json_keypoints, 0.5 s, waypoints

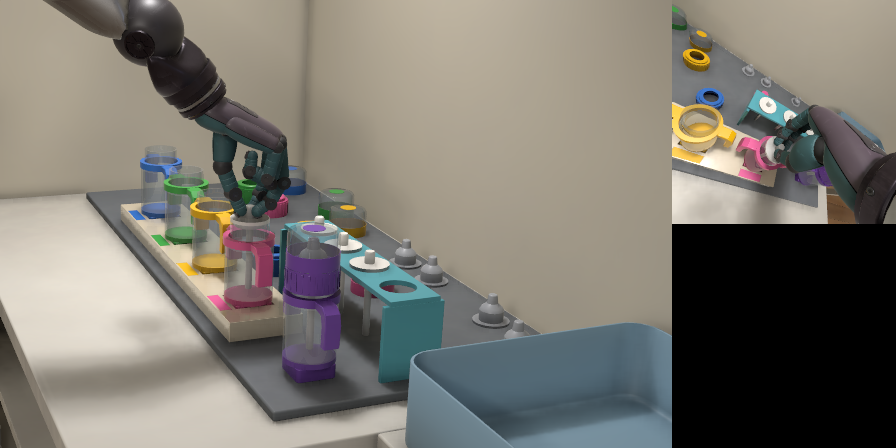R 544 -166 956, 3 1 -100, 99 -12 3, 3, tips 15 36 124, 24 53 125, 6 54 125, -11 43 56, -22 42 51. Base. Camera 102 -1340 1315, 41 87 -29, 91 -41 4
{"arm": {"points": [540.0, -167.5, 1075.6, 532.7, -164.8, 955.3, 555.1, -167.5, 956.0], "thumb": [14.6, 36.0, 124.3], "index": [23.7, 53.3, 125.2], "middle": [5.6, 53.8, 124.9], "ring": [-10.5, 43.3, 55.7], "little": [-22.1, 41.8, 51.0]}, "base": [0.0, 0.0, 0.000]}

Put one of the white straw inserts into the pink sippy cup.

{"arm": {"points": [541.5, -169.4, 1089.3, 522.3, -165.3, 968.7, 568.2, -170.7, 970.0], "thumb": [14.9, 22.9, 124.1], "index": [23.9, 68.8, 125.1], "middle": [5.6, 69.6, 124.7], "ring": [-10.0, 40.8, 58.7], "little": [-22.1, 41.3, 53.0]}, "base": [-0.1, 0.1, 0.000]}
